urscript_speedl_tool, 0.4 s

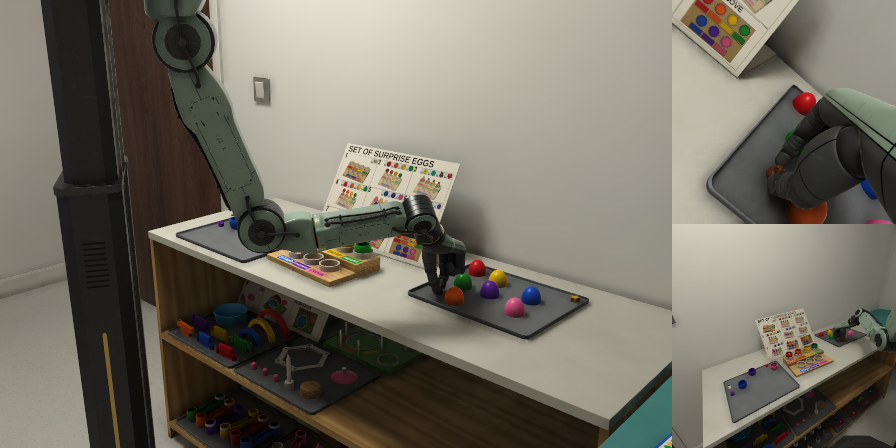R 250 679 1599, 5 100 7, 61 -9 78, 1, tips 19 41 149, 21 71 150, 8 52 90, -13 49 79. Camera 1468, 0 31 95, 100 1 0

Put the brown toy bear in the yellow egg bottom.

speedl(in_tool([0.041, 0.009, -0.065, 0.00, 0.00, 0.00]), a=5)
rq_move(255)
set_thumb([0.003, 0.025, -0.009])
set_index([0.006, -0.021, -0.009])
set_middle([0.001, 0.000, -0.014])
set_ring([0.000, 0.000, -0.015])
